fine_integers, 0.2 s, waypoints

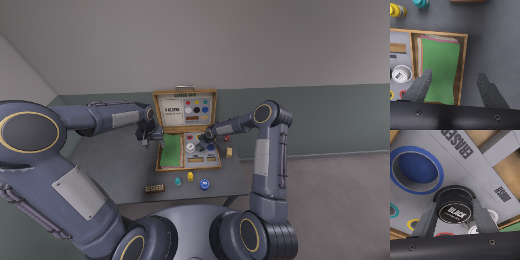R 546 -68 44, 21 27 -94, -79 61 0, 50. L 436 180 233, 1 1 -100, 0 100 1, 69. Base. Head -3 49. Camera 51 -4 781, 66 -3 -75, -5 -100 0
54609,-6782,4439,-12493,25281,2172,5039,43596,17992,23294,-23,31357,84,6862,0,0,0,-494,8505

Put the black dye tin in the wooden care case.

54604,-6775,4461,-12500,25288,2186,6139,43619,18001,23293,-25,31359,82,6862,2,0,1,-473,8510
